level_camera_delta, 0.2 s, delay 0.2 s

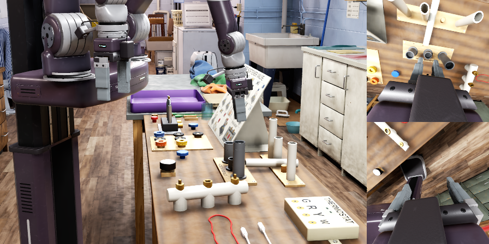R -159 206 1165, 0 100 0, -32 0 -95, 94. L 173 349 1534, 14 99 1, 8 0 -100, 26. Base. Camera 527, 0 23 97, 100 0 0

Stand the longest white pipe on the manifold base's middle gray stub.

R500500500500500500500 L530557510501505473508 B500500500
